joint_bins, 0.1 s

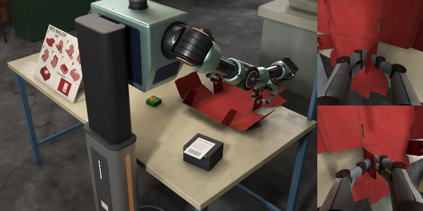R joints 49 0 33 29 -85 -94, 633 -125 64, -4 49 -87, 0 87 49, 0, tips 0 -6 145, 12 9 146, -12 8 147. L joints 47 0 36 29 -86 -93, 632 130 65, -3 -48 -88, -1 88 -48, 0, tips 0 8 144, 12 -6 146, -12 -6 146. Torso joints 766. Base. Camera -774 -1050 1048, 56 64 -52, 75 -66 -3

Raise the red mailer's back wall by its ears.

114 128 153 128 124 133 0 128 128 128 128 128 128 128 128 128 117 128 148 128 125 132 1 128 128 128 128 128 128 128 128 128 128 128 128 128
